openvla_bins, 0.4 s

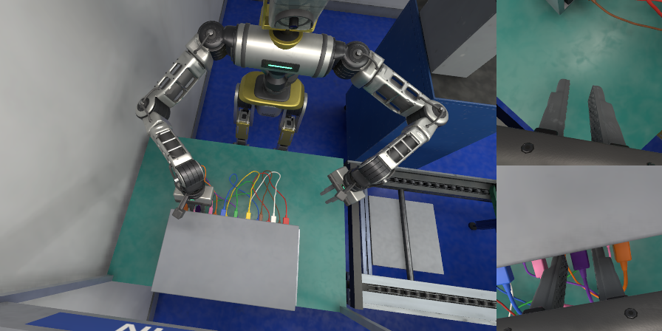R -170 144 777, -7 59 80, -99 -13 1, 27. L 273 109 804, -35 46 82, -45 -85 29, 22. Base. Camera 971, 4 -35 -94

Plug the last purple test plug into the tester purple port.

129 122 121 128 128 128 62 128 128 128 128 128 128 143 128 128 128
